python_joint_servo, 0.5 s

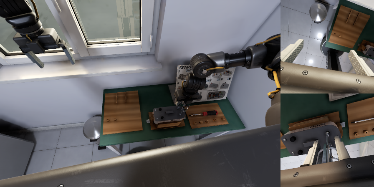R joints 84 47 -113 120 -68 -17 -16, 401 -310 189, 0 0 -100, -7 -100 0, 36. L joints 127 29 -119 100 -75 29 157, 531 253 481, 0 0 -100, 0 -100 0, 110. Torso joints 898. Base. Camera 120 -12 801, 54 -10 -84, -18 -98 0
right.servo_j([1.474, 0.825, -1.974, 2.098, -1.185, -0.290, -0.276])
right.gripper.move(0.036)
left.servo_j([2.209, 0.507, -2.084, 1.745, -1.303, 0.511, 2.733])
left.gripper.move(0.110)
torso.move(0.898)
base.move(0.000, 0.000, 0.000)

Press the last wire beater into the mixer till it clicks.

right.servo_j([1.446, 0.820, -1.977, 2.074, -1.165, -0.310, -0.298])
right.gripper.move(0.025)
